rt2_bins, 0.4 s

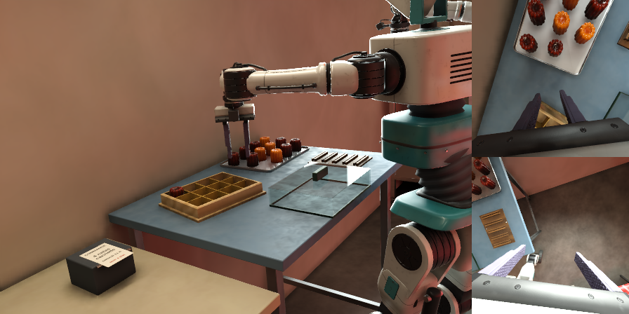R 447 -288 256, 0 0 -100, 0 -100 0, 128. L 536 363 88, 0 0 -100, -55 -84 0, 49. Base. Camera -806 1012 508, 87 -41 -28, -45 -89 -10

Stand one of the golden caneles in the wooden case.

0 128 128 128 128 128 128 0 151 59 128 127 129 125 157 128 128 128
